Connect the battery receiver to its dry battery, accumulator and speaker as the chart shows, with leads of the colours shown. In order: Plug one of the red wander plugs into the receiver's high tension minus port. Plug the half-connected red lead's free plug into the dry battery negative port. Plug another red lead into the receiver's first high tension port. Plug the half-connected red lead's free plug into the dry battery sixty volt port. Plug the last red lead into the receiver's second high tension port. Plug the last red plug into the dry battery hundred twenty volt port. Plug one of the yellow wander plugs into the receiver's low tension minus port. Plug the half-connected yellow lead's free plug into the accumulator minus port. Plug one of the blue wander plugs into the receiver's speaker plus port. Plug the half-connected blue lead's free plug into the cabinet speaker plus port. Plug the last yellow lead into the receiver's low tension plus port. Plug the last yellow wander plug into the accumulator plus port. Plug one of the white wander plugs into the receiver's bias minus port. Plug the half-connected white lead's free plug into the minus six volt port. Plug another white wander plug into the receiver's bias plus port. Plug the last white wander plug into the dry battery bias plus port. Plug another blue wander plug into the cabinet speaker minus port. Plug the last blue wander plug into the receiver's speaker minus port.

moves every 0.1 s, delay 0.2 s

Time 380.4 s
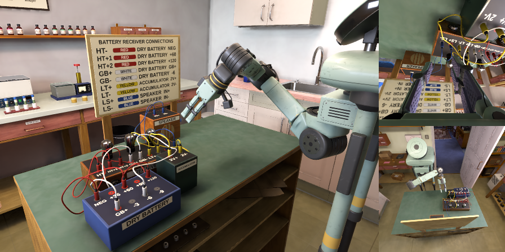C520 R504562456449578535444500417040e576538511

hold
hold
hold
hold
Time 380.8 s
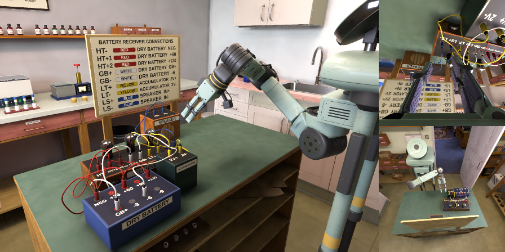C520 R504562456449578535444500417040e576538511

done
